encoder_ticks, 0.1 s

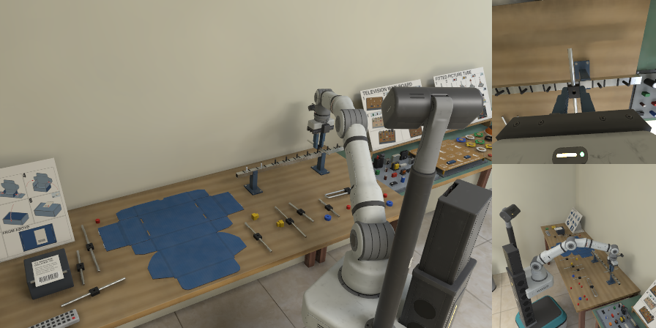R joints 43 49 54 0 77 -24, 573 -471 139, 0 0 -100, -32 -95 -1, 21. Torso joints 386. Base. Camera -331 1009 1003, 58 -65 -49, -73 -68 2
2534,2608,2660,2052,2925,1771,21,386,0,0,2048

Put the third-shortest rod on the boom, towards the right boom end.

2534,2611,2670,2052,2912,1771,10,386,0,0,2048
